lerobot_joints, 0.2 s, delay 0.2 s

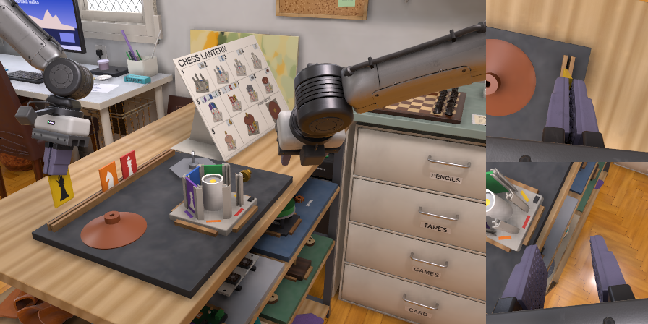R joints 55 36 -124 122 -15 -57 88, 302 -68 208, 50 46 -74, 68 -73 0, 44. L joints 15 71 -87 118 54 -56 66, 87 348 143, -41 -8 -91, -20 98 0, 3. Torso joints 672. Base. Camera -287 -407 513, 71 56 -43, 61 -79 -2
{"right_j1.pos": 54.9, "right_j2.pos": 35.5, "right_j3.pos": -123.9, "right_j4.pos": 122.0, "right_j5.pos": -14.8, "right_j6.pos": -57.4, "right_j7.pos": 88.0, "right_grip.pos": 46, "left_j1.pos": 15.1, "left_j2.pos": 70.8, "left_j3.pos": -87.2, "left_j4.pos": 117.5, "left_j5.pos": 54.2, "left_j6.pos": -56.0, "left_j7.pos": 65.8, "left_grip.pos": 3, "t1.pos": 672.0, "forward.pos": 0.0, "left.pos": 0.0, "turn_left.pos": 0.0}

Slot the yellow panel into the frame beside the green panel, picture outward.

{"right_j1.pos": 55.1, "right_j2.pos": 35.6, "right_j3.pos": -123.9, "right_j4.pos": 122.2, "right_j5.pos": -14.6, "right_j6.pos": -57.6, "right_j7.pos": 87.9, "right_grip.pos": 46, "left_j1.pos": 20.6, "left_j2.pos": 67.4, "left_j3.pos": -83.0, "left_j4.pos": 121.6, "left_j5.pos": 60.4, "left_j6.pos": -60.4, "left_j7.pos": 80.4, "left_grip.pos": 0, "t1.pos": 670.5, "forward.pos": 0.0, "left.pos": 0.1, "turn_left.pos": 0.0}
